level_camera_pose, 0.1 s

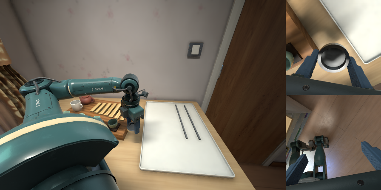R 456 155 -154, 0 100 0, 65 0 -76, 110. L -45 359 360, 0 100 0, 58 0 -81, 58. Base. Head 50 29. Camera 1270, 0 48 88, 100 0 0
R614539212500600500565500424110 L489590340500600500558500419058 B500500500 E500500

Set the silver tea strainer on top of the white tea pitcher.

L477588347500600500558501419049
